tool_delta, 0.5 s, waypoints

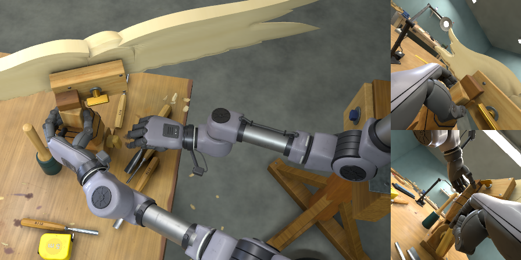R -116 1022 482, -77 62 13, -63 -77 -7, 0, tips 21 44 80, 20 47 124, 5 44 75, -11 40 66, -27 38 60. L -232 861 474, 1 14 99, 100 1 -2, 44, tips 15 -18 124, 23 -77 125, 5 -76 126, -14 -78 121, -33 -71 109. Base. Camera 2035, 4 89 46, 100 -4 0

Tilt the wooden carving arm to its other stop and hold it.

R501503510t500500501i500500500m500500501r500500501l500500500 L508503529500487502485t503469491i499517497m500511497r500505499l500500500 B500500501
